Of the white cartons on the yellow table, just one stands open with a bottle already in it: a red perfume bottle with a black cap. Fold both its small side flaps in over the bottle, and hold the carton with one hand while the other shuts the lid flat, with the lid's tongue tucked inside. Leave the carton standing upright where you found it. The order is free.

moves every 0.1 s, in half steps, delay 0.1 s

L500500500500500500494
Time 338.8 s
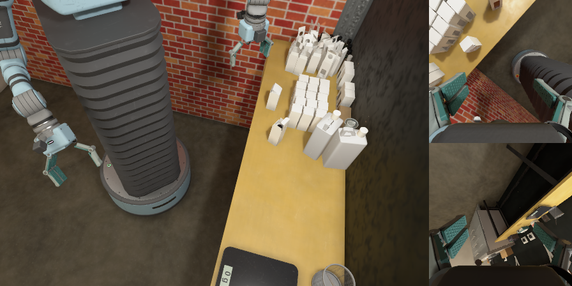C555 R410688350546573450589461524120e349647428 L535664452500600500413500450120e529590509

L502508492494498494500
L509522477484492488489
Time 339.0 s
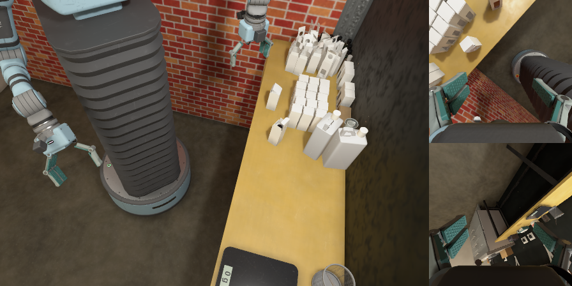C555 R410688350546573450589461524120e349647428 L536665451503600497414501449112e529591510

L512532468478490482500
L511534465476490481492
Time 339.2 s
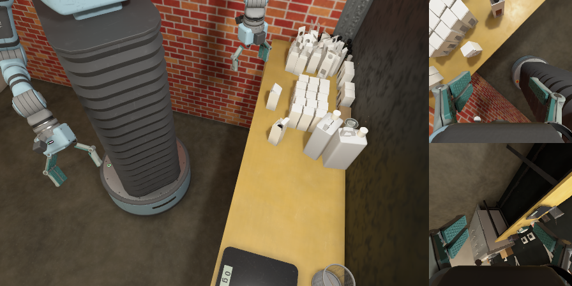C555 R410688350546573450589461524120e349647428 L537668448508599491416502446107e527595511

L513534461473488479500
L513532461474488478492
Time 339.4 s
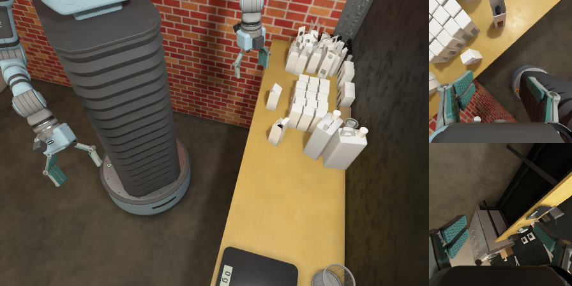C555 R410688350546573450589461524120e349647428 L538672444515597482418502443100e524602513

L512534463474488478500
L512534463474488478493
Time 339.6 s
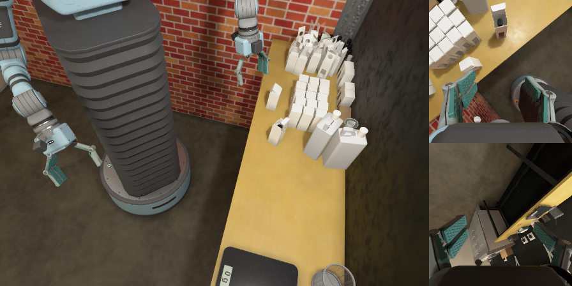C555 R410688350546573450589461524120e349647428 L540677439526593472422503438091e518611514

L512534463474488478500
L514532464473488479492
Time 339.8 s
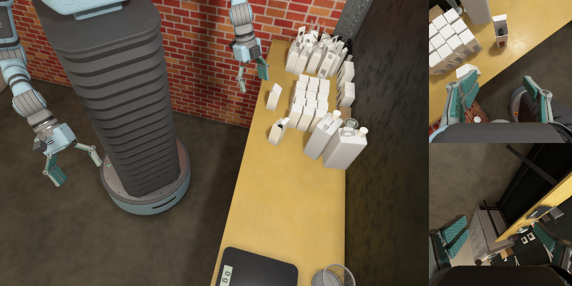C555 R410688350546573450589461524120e349647428 L541679436532589467424503435087e511620514

L514532464473486479500
L513532466474488478493
